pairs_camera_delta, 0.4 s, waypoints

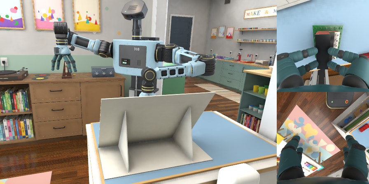R -425 -132 1098, -3 96 27, 91 14 -39, 112, tips 19 -66 131, 19 66 131, -19 66 131, -19 -66 131. L 41 127 979, -4 96 26, -100 -2 -7, 20, tips 19 18 108, 19 -18 108, -19 -18 108, -19 18 107. Base. Camera 460, 3 -96 -27

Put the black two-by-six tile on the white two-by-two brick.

R: position x=+0 y=+1 z=-1 rotation rx=+0.2 ry=+0.0 rz=+0.0 | L: position x=+1 y=+17 z=+6 rotation rx=+0.5 ry=+1.0 rz=-3.4 grip=-15 thumb thumb_x=+0 thumb_y=-2 thumb_z=+0 index index_x=+0 index_y=+5 index_z=-2 middle middle_x=+0 middle_y=+5 middle_z=-2 ring ring_x=+0 ring_y=-5 ring_z=-2 | base forward=+0 left=+0 turn_left=+0.0
